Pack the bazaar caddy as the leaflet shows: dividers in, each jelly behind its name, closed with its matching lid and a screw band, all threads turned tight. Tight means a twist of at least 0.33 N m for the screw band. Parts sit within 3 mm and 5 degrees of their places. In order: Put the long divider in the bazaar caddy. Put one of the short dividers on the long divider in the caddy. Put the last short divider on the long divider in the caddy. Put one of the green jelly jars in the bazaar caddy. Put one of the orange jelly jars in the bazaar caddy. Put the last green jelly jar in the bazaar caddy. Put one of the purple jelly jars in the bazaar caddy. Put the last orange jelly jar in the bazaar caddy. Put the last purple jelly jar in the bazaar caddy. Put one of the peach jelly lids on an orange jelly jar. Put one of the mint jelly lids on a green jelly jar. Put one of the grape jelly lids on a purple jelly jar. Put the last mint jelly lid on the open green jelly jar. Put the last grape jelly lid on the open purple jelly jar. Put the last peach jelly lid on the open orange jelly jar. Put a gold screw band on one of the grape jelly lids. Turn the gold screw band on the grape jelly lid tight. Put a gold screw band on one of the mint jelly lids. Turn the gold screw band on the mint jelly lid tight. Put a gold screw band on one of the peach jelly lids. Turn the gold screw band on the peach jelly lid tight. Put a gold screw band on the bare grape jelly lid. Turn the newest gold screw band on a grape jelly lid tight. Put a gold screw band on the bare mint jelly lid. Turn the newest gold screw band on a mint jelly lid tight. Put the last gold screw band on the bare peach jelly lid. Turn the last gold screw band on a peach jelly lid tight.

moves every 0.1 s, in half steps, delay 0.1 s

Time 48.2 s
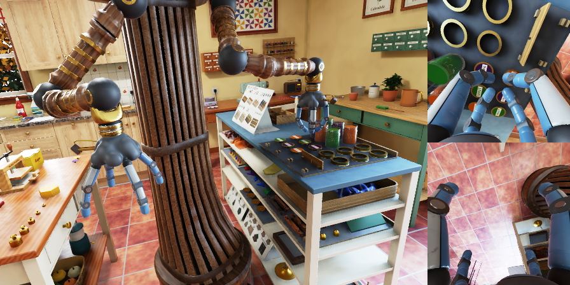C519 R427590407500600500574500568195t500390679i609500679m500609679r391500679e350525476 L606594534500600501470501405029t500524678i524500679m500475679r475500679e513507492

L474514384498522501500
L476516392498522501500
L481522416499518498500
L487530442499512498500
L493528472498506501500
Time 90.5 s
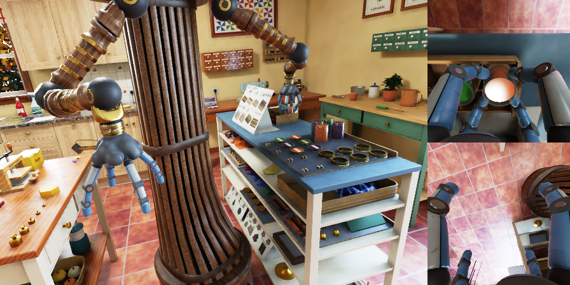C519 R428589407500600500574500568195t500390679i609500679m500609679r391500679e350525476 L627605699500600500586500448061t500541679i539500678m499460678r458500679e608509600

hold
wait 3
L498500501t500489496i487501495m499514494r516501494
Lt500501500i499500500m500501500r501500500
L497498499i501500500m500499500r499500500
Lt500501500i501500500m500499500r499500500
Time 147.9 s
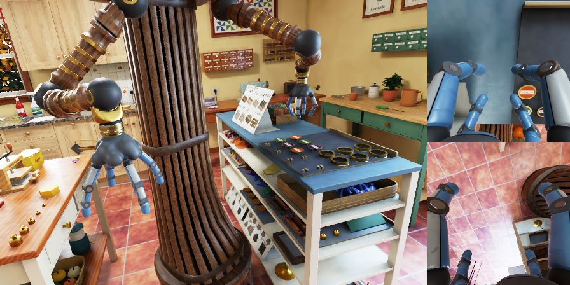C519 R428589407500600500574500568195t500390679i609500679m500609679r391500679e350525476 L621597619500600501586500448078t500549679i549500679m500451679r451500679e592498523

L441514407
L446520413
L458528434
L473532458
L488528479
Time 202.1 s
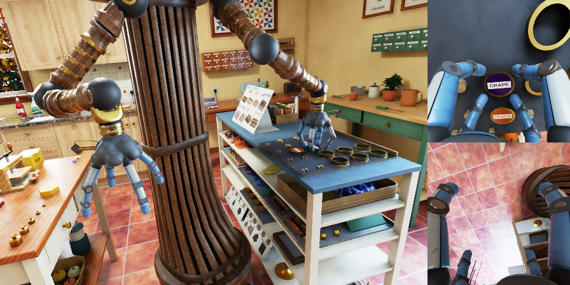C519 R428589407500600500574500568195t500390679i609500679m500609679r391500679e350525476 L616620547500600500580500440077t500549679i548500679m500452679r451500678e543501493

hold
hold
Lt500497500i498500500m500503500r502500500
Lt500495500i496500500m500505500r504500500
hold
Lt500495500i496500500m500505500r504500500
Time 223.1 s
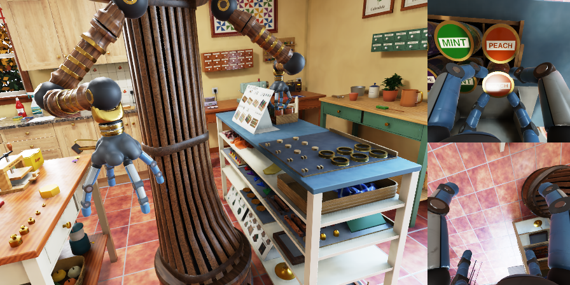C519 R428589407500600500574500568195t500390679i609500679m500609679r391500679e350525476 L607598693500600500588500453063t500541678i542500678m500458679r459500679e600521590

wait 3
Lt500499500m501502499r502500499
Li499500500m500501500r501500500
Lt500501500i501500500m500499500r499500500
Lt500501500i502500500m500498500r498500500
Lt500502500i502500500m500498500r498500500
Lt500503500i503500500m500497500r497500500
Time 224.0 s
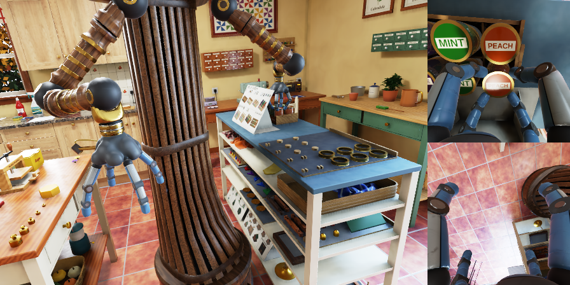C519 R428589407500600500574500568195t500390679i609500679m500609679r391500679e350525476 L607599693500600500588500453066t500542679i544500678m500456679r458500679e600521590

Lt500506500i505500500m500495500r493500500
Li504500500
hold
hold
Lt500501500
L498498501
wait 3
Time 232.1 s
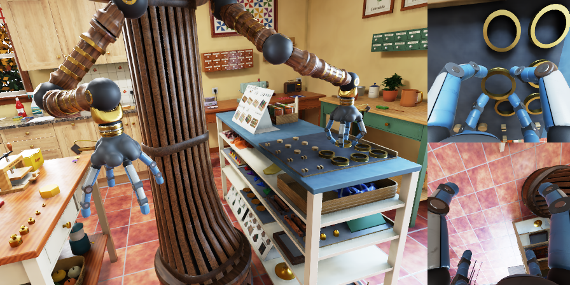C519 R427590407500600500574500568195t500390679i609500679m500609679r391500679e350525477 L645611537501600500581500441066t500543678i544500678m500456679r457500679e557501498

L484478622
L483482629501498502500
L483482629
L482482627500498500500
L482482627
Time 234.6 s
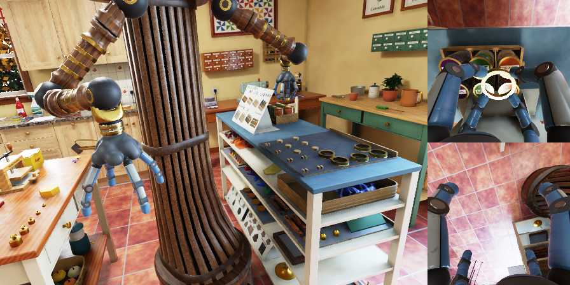C519 R428589407500600500574500568195t500390679i609500679m500609679r391500679e350525476 L621583708499600499585500447066t500543678i544500678m500456679r457500679e608508606

L482486613e481470607
L488498588
L492512560
L497518530
L500516509
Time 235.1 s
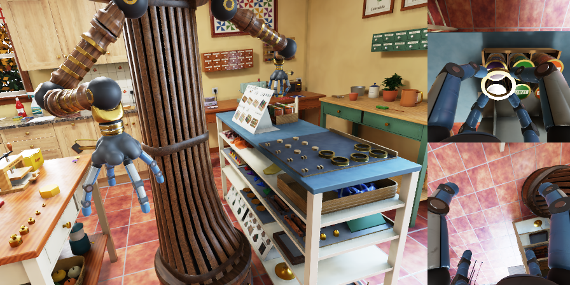C519 R428589407500600500574500568195t500390679i609500679m500609679r391500679e350525476 L616583736499600499585500448066t500543678i544500678m500456679r457500679e602501634

L502510499502498499500
hold
L499498498501500497500
L499498498
hold
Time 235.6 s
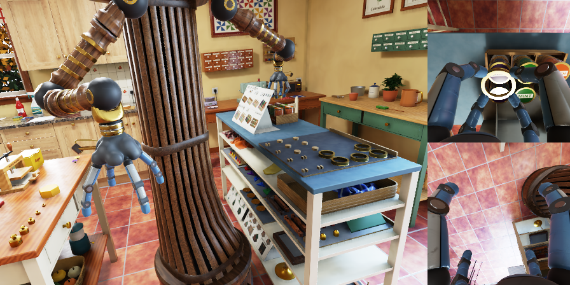C519 R428589407500600500574500568195t500390679i609500679m500609679r391500679e350525476 L617585737500600500586500448066t500543678i544500678m500456679r457500679e601502635

hold
hold
L496496497
L494496496
hold
L496498497
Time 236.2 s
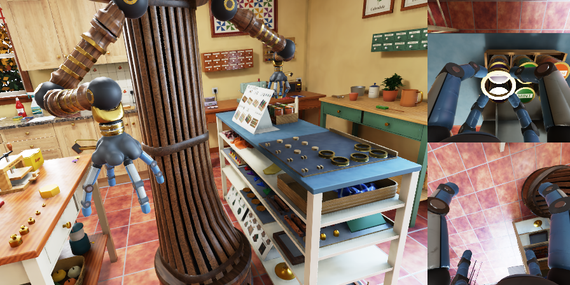C519 R428589407500600500574500568195t500390679i609500679m500609679r391500679e351525476 L616585737500600500586500448066t500543678i544500678m500456679r457500679e602502634

hold
hold
L498506501
L498518501
L497530499
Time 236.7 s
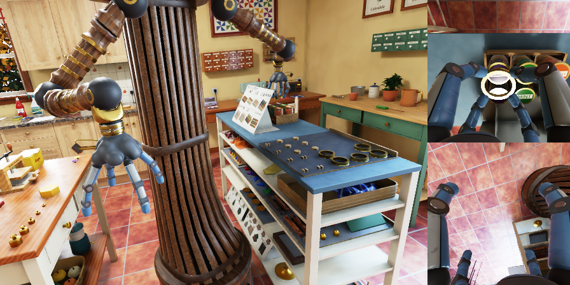C519 R428589407500600500574500568195t500390679i609500679m500609679r391500679e350525476 L617587736500600500586500448066t500543678i544500678m500456679r457500679e601503634

L497538499
L497536499500500500500
L497528499
L497518499
L496514500
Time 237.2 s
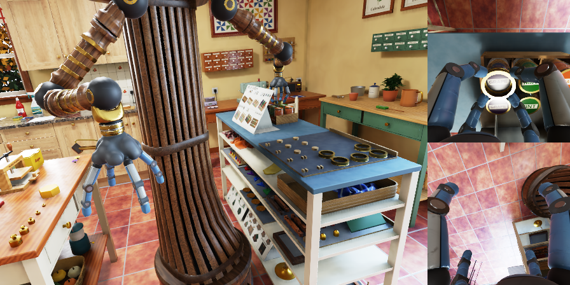C519 R428589407500600500574500568195t500390679i609500679m500609679r391500679e351525476 L617596736500600500585500448066t500543678i544500678m500456679r457500679e598506636

L497510499
L497506499
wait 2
Lt500497499i494500498m500506498r506500498
Lt500499500i499500500m500501500r500500501
Lt500501500i501500500m500499500r499500500
Lt500502500i501500500m500498500r498500500
Lt500502500i502500500m500498500
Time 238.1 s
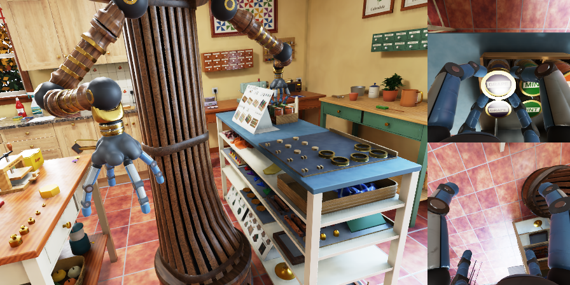C519 R428589407500600500574500568195t500390679i609500679m500609679r391500679e351525476 L617598736500600500585500448069t500544679i545500679m500455679r456500679e598507636

Lt500503500i503500500m500497500r497500500
Lm500498500
Li501500500r497500500
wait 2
Lt500501500
L498498501
L498492501
L497482499
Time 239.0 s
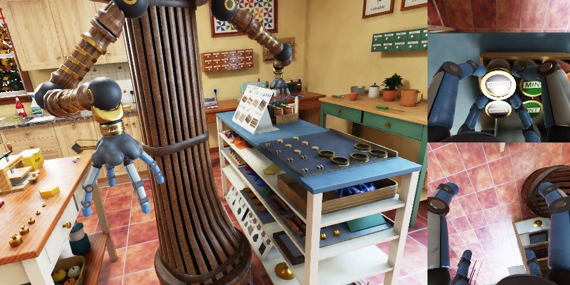C519 R428589407500600500574500568195t500390679i609500679m500609679r391500679e350525476 L617598736500600500585500448076t500548679i548500679m500452679r452500679e597507636

L497474499
L497474499e512486497
L496480500m500499500
L497488499
hold
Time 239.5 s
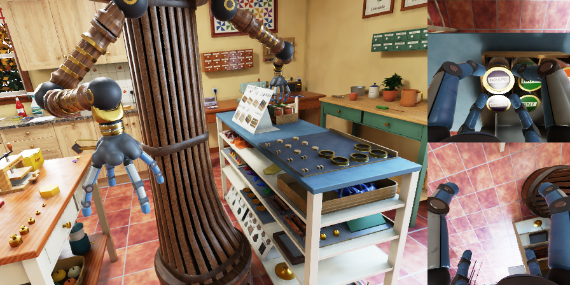C519 R428589407500600500574500568195t500390679i609500679m500609679r391500679e350525476 L617593736500600500586500448076t500548679i548500679m500452679r452500679e600505635

L498498501
hold
L496498502500478500500t500495500i495500500m500506500r506500500e506488504
L496496502500438500500t500489500i489500500m500511500r512500500
L498496501500412500500t500488500i488500500m500512500r512500500e513476503
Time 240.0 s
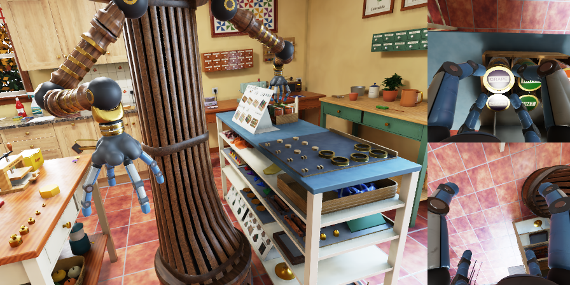C519 R428589407500600500574500568195t500390679i609500679m500609679r391500679e350525476 L617593737500600500589500454075t500547679i547500679m500453679r453500679e600503636

L497496499500404500500t500496499i494500498m500507498r507500498
L499496498500402500500t500499500i499500500m500502500r502500500
L497498499500404500500t500498499i497500499m500504499r504500499
L497498499500408500500t500488496i485500495m500515494r516500494e510482502
L496498500500408500500t500498500i498500500m500502500r501500500e514466506
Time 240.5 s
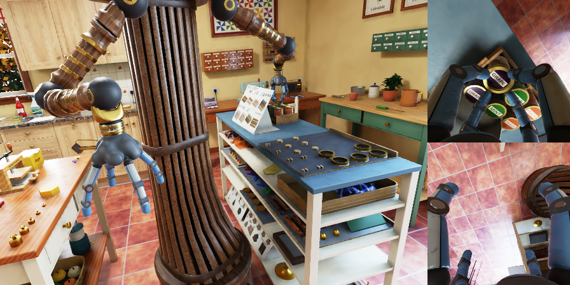C519 R428589407500600500574500568195t500390679i609500679m500609679r391500679e350525476 L617593737500600500591500541054t500537678i537500678m500463678r464500679e603498637

L496496502500406500500t500497499i495500498m500505498r506500498e520442514
L498496501501428502500t500504502i506500503m500493503r492500503e519440515
L499496498501468502500r495500502
L497504499t500502502
L497518499t500501501m500498501
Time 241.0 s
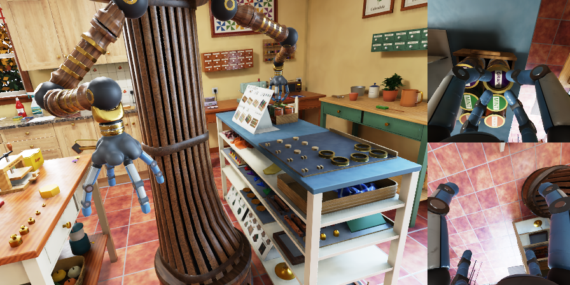C519 R428589407500600500574500568195t500390679i609500679m500609679r391500679e351525476 L617592737500600500544500590047t500534678i533500678m500467678r468500678e607487639

L497520499500524500500e487532502
L494510501500564500500e478562486
L494510501500592500500m500500501e464588482
L496510500500600500500i501501501r499499501e459584484
L497510499499598498500e469556491
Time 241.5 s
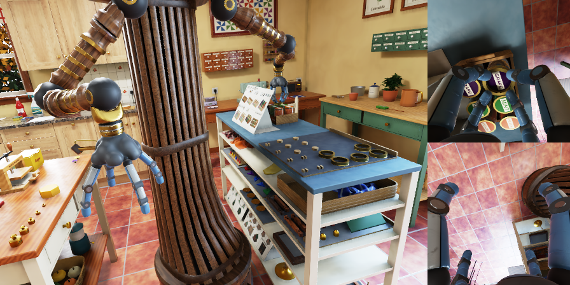C519 R428589407500600500574500568195t500390679i609500679m500609679r391500679e350525476 L617595737499600500576500564049t500535679i534500678m500466678r466501678e602499637

L497510499499598498500e480532496
L496510500499598498500e485524496
L496510500499598498500i502500501m501498501r498498501e484524499
L496510500499598498500e484522499
L498510501500598500500i502500502r498497502
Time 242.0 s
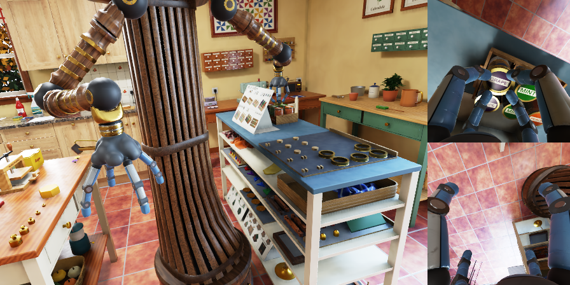C519 R428589407500600500574500568195t500390679i609500679m500609679r391500679e350525476 L617595737500600500597500477049t500535679i534500678m500466678r466501678e597508636

L496510502500598500500
L496510500499596498500
L496510500497596499500m500498501r497497501
L496512502498598501500
L496512502500602500500i503501501r497497501e482516504
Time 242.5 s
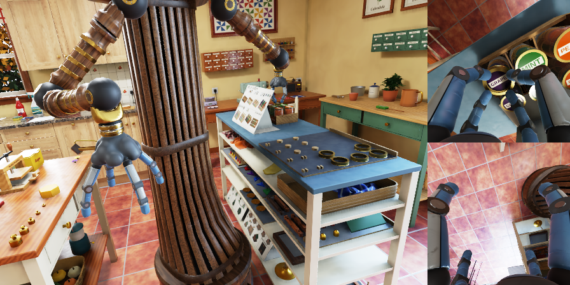C519 R427589407500600500574500568195t500390679i609500679m500609679r391500679e350525476 L617595736500600500540500409050t500535679i534500679m501465679r466500679e592514636

L496512500499602498500
L496512500498602501500
L496510502498602501500i504500501
L496510502498602501500r497498502
L497510499498602501500
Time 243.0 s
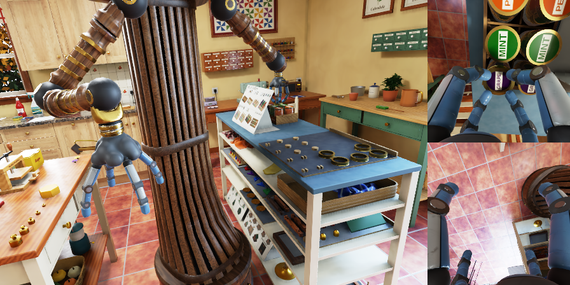C519 R428589407500600500574500568195t500390679i609500679m500609679r391500679e351525476 L617595737500600501448500415049t500535679i534500679m500466679r466499679e587518637

L497512499500602500500
L497512499500602500500r496499501e482516504
L497512499498602501500i502501502
L497512499498604501500m499498501
L496510500498604501500i503502502
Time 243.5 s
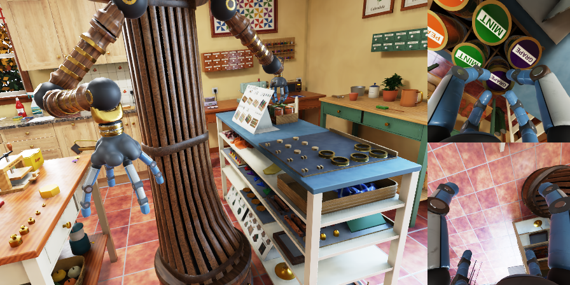C519 R427589407500600500574500568195t500390679i609500679m500609679r391500679e351525476 L617595737500600501400500495050t500535679i535499679m500465679r465499679e582523639

L496512502500602500500
L498512501500602500500r497500501
L497510499500600500500
L497502499500572500500
L496488502r497500501
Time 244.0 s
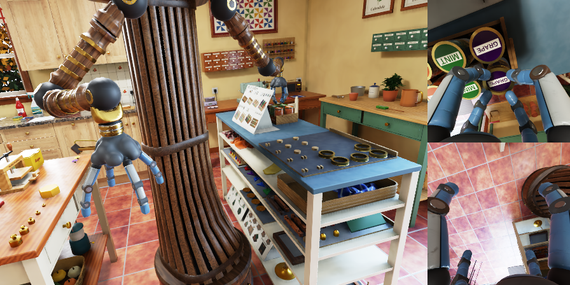C519 R427589407500600500574500568195t500390679i609500679m500609679r391500679e350525476 L617595737500600500439500579050t500535679i534499679m500465679r465499679e576526642

L498486501500478500500i503502501e513494494
L500490500500432500500i499500499m501501499r502501499
L499494498500408500500i498499499
L497496499500404500500
L497498499500404500500
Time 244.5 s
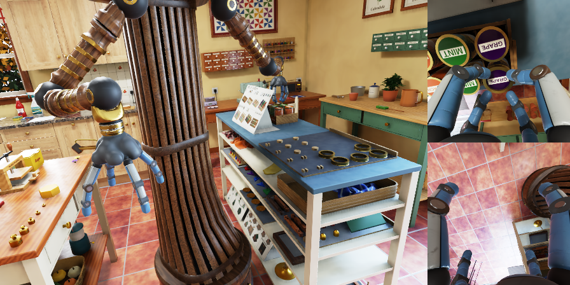C519 R428589407500600500574500568195t500390679i609500679m500609679r391500679e350525476 L617594737500600500418500557050t500535679i536501680m500465679r464500679e578525640

L497498499500404500500r501500500
L498498501501404502500
L500498500500404500500e525482492
L499498498500404500500
L497498499500404500500
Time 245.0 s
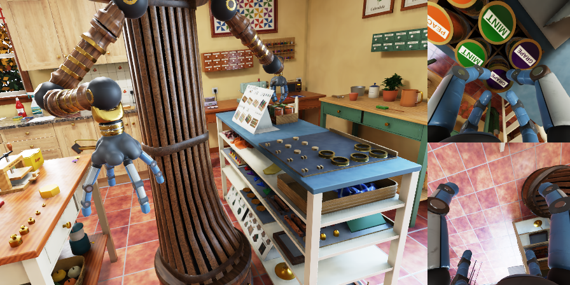C519 R428589407500600500574500568195t500390679i609500679m500609679r391500679e350525476 L617594737500600500405500468050t500535679i536500679m500465679r465500679e584521638

L497498499500404500500
L496498500500404500500
L498496501501404502500
L498496501500404500500e523478497
L497498499500404500500
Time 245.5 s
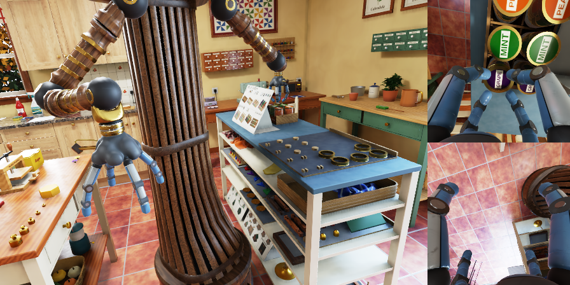C519 R428589407500600500574500568195t500390679i609500679m500609679r391500679e350525476 L617593737500600500470500405050t500535679i536500679m500465679r465500679e589517637

L499498498500404500500
L497498499500404500500
L497496499500404500500
L497498499500432500500
L498498501500474500500
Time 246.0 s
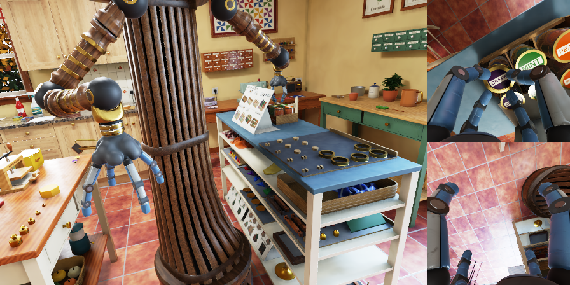C519 R428589407500600500574500568195t500390679i609500679m500609679r391500679e351525476 L617593737500600500558500419050t500535679i536500679m500465679r465500679e594512636

hold
hold
L497512499
L496522497500506500500
L496516500500542500500
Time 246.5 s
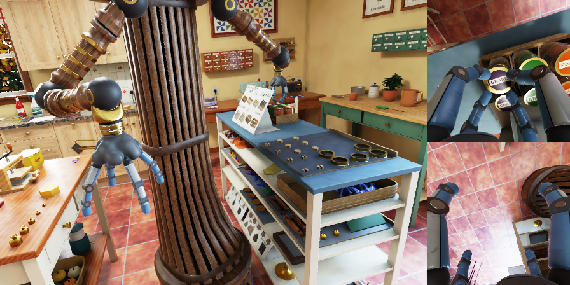C519 R428589407500600500574500568195t500390679i609500679m500609679r391500679e351525476 L617595737500600500567500426050t500535679i536500679m500465679r465500679e594512636

L496510500500580500500e487514502
L496510500500596500500e487516502
L496510500498598501500i499500500
L496510500498598501500r500498500
L496510500500598500500
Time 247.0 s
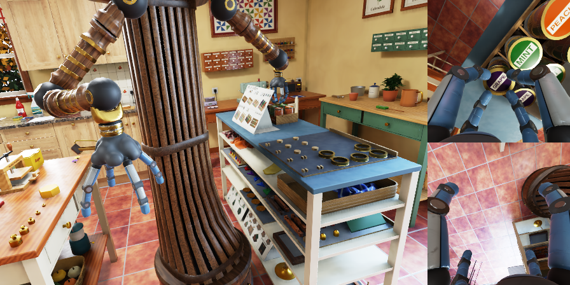C519 R428589407500600500574500568195t500390679i609500679m500609679r391500679e350525476 L617596737500600500506500400050t500535679i535500679m500465679r465501679e591515637

L496510500500600500500r500498501
L496510500498600501500
L496510500499598503500
L496510502500598500500i499501500r499498501e484514503
L496510502500598500500
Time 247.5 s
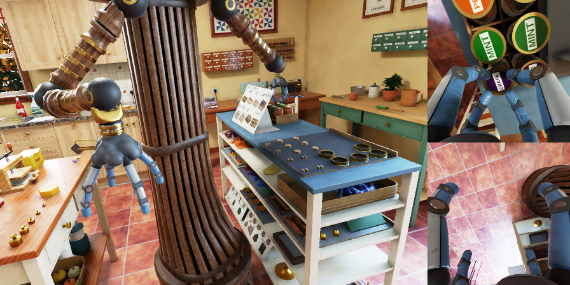C519 R427589407500600500574500568195t500390679i609500679m500609679r391500679e350525476 L617596736500600500423500436050t500535679i535499679m500465679r466500679e585520638

L498510501500598500500
L497510499500600500500i498502500r498498501
L496510500500592500500
L498502501500556500500r498498501
L498492501500520500500
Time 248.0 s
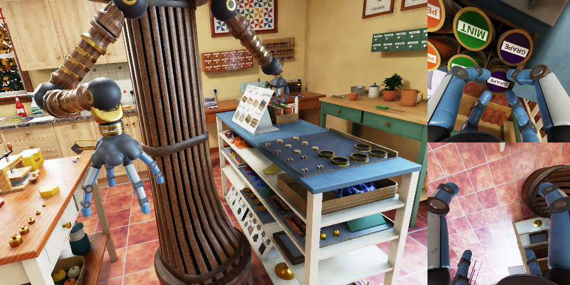C519 R428589407500600500574500568195t500390679i609500679m500609679r391500679e350525476 L617596737500600500403500523050t500535679i535500679m500465679r466500679e580524640

Lr497498501
Li501499500r499501500
L497496499r501502499
hold
hold
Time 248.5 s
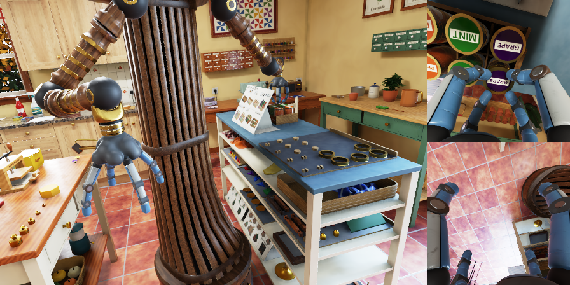C519 R428589407500600500574500568195t500390679i609500679m500609679r391500679e350525476 L617595737500600500405500531050t500535679i534500679m500465679r464499679e580524640

hold
Lt500506500i506500500m500495500r494500500
L497500499t500510500i510500500m500490500r490500500
Lm500491500
hold
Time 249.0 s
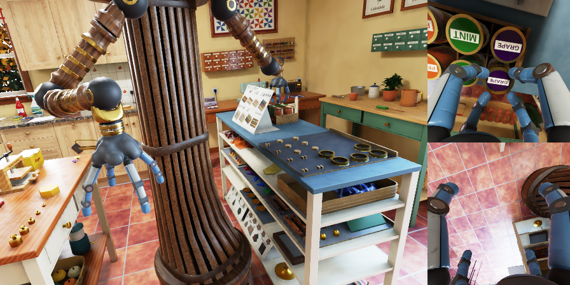C519 R428589407500600500574500568195t500390679i609500679m500609679r391500679e350525476 L617595737500600500405500531064t500542679i541500679m500459679r459500679e580524640

hold
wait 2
L497502499
L497506499
L497508499
L498508501
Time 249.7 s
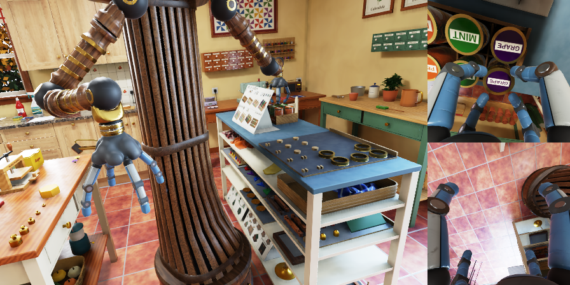C519 R428589407500600500574500568195t500390679i609500679m500609679r391500679e350525476 L617596736500600500405500531070t500545679i544500679m500455679r455500679e579524639

hold
hold
hold
Lt500495500i495500500m500505500r505500500
L497498499
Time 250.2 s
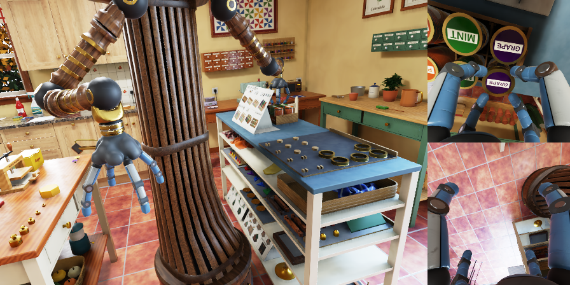C519 R428589407500600500574500568195t500390679i609500679m500609679r391500679e350525476 L617597737500600500405500531069t500544679i544500679m500455679r455500679e579524640

Lt500495500i495500500m500505500r505500500
Lt500499500i499500500m500501500r501500500
Lt500495498i492500497m500508497r507500497
hold
Lt500494498i492500498m500508498r508500498
Lt500496499i493500498m500506498r506500498
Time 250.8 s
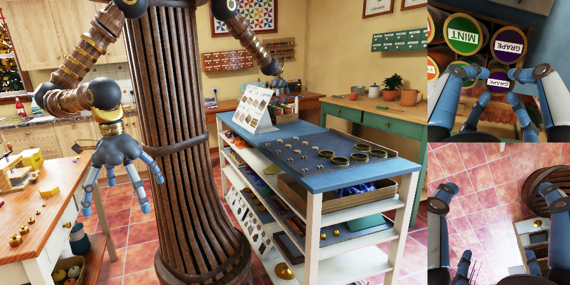C519 R428589407500600500574500568195t500390679i609500679m500609679r391500679e350525476 L617597737500600500405500531056t500537678i539500678m500462678r462500678e579524640

L497506499500502500500t500496499i492499498m500507498r508500498
L496514500500506500500t500497499i491499497m500508497r509500497
L495524498500518500500t500497499i490499497m500509497r510499497
L495532498500536500500t500496498i488499496m500511496r511499496
L496536497498546501500t500495498i487500495m501512495r513499495
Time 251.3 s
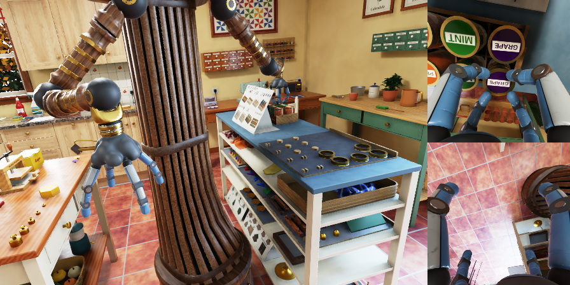C519 R427590407500600500574500568195t500390679i609500679m500609679r391500679e350525476 L617597736500600501409500541052t500534677i538500678m499462678r462501678e579525640

L496536495498550501500t500494498i486500495m501513495r514499495
L497536495498542501500i485500495m501514495r516498495
L498536496498524501500t500492497i484500494m502515494r517498494e494506496
L497536499i484500494m503516494r518498493
L496536502496494502500t500491496i483501493m503517493r520497492
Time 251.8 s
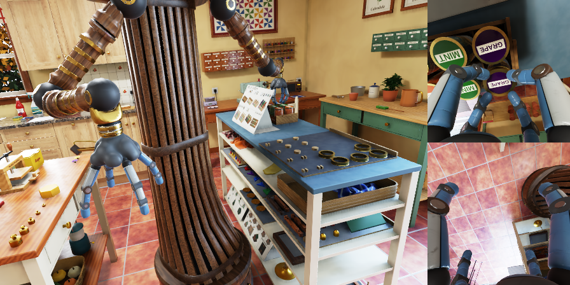C519 R427590406500600500574500568195t500390679i609500679m500609679r391500679e351525476 L617597736501600502427499568053t500535677i537499677m497463677r461503678e577526640

L496530502496490502500t500490496i482501493m503519493r521497492
L496520502496492500500t500489495i480500492m502520492r522498491
L496516502t500488495i478500491m501521491r523498491
Li478499491m501521491
Lr522499491
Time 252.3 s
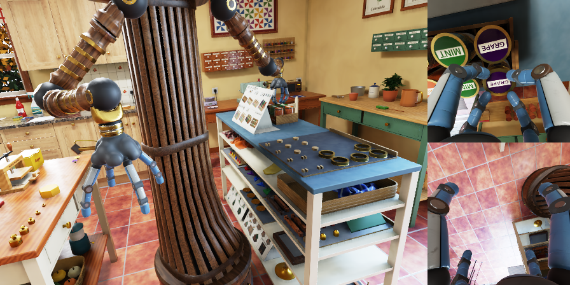C519 R427589407500600500574500568195t500390679i609500679m500609679r391500679e351525476 L617597737500600500423500563052t500534677i538501678m500462678r462501678e577525641

hold
hold
L496526500500502500500t500490496i479499492m500520492r521499492
L495534498500504500500
L496536497498512501500
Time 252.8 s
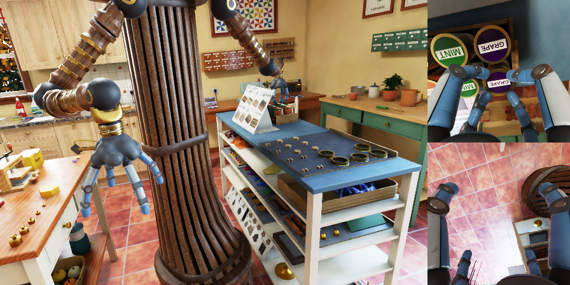C519 R427590407500600500574500568195t500390679i609500679m500609679r391500679e351525476 L617597736501600501423500564052t500534677i538500678m499462678r462501678e577525641

L497536495498518501500
L498536496498518501500
L499536498496512502500
L497536499496500502500i482501493m504518493r521497492
L496534502496492502500t500490496
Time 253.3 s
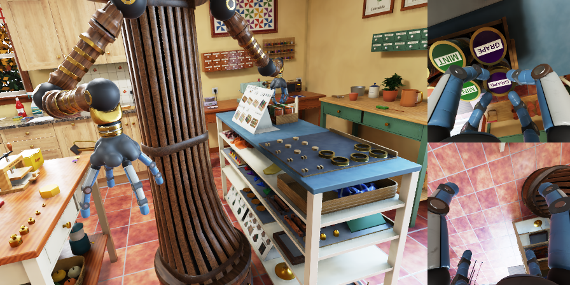C519 R427590406500600500574500568195t500390679i609500679m500609679r391500679e351525476 L616597736501600501430500571052t500535677i537499677m496463678r460503678e576526640

L496526502496492502500i482501493
L498518501496494502500
L497516499
hold
Lt500491497i482499493m501517493r518498493
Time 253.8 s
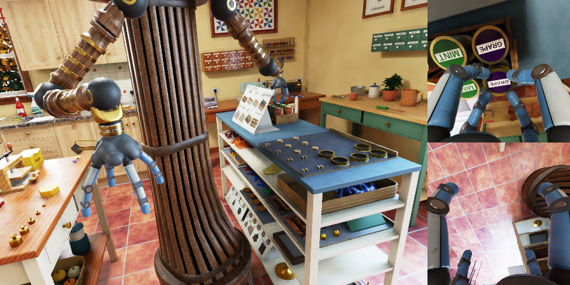C519 R427589407500600500574500568195t500390679i609500679m500609679r391500679e351525476 L617597737500600500426500567052t500535677i538501678m499463678r462502678e577525641

hold
L496516500t500492496i483499493m501516493r517498493
L496514500t500497498i489499496m501510496r511499496
L497510499t500506500i500499499m501499499r500499499
L497506499t500511502i508499501m501492501r493498501
L496502500t500512502i509499501m501490501r491498501
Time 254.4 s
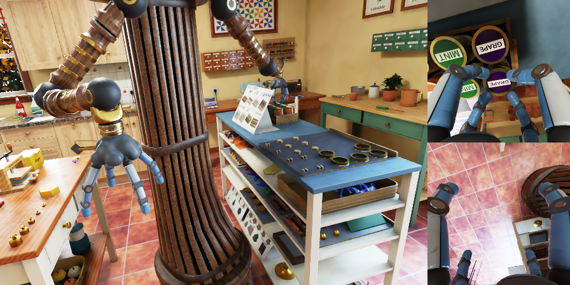C519 R427589407500600500574500568195t500390679i609500679m500609679r391500679e351525476 L617597736500600500426500567053t500535677i538501678m499463678r461502678e577525641

L497492499t500510502i510499502m501490502r490498502
L498480501t500503501i504500501m500496501
L498474501i501500500r499500500
L497474499t500499500
L497482499
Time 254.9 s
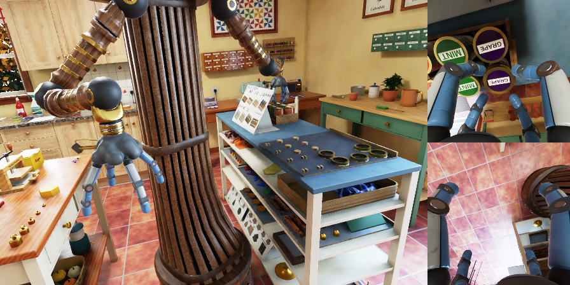C519 R428589407500600500574500568195t500390679i609500679m500609679r391500679e350525476 L617594737500600500426500567075t500547679i547500679m500453679r452499679e577525641

hold
hold
hold
hold
L499488494t500502500i502500500m500498500r498500500
L499478485
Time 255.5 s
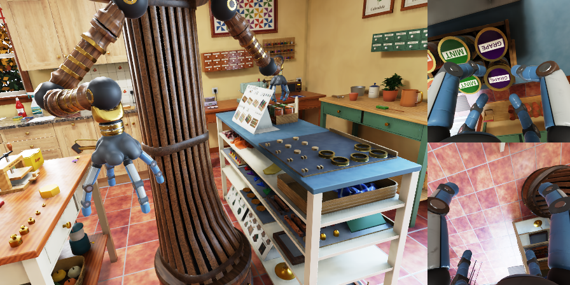C519 R428589407500600500574500568195t500390679i609500679m500609679r391500679e350525476 L617592737500600500426500567074t500547679i547500679m500453679r453500679e577525641

L500474460i502500500
L504478431500498500500
L508490403e496548419
L512502383498496501500e488552408
L511508372498496501500e475554408
